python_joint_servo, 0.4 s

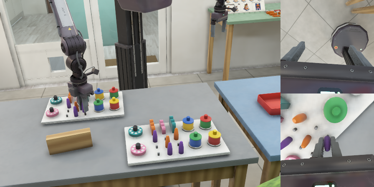R joints 74 107 -122 95 -43 1 -17, 186 -582 52, 0 0 -100, 100 8 0, 17. L joints -7 104 -21 134 -60 -8 130, 282 349 173, 1 0 -100, 0 -100 0, 110. Torso joints 816. Base. Camera 1132 -1156 686, -63 61 -47, 72 70 -5
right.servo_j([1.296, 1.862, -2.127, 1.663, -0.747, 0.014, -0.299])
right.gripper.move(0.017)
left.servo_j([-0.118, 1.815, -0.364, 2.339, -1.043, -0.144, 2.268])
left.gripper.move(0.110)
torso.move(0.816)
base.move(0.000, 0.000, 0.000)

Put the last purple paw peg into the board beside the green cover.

right.servo_j([1.295, 1.857, -2.128, 1.666, -0.745, 0.009, -0.291])
right.gripper.move(0.000)
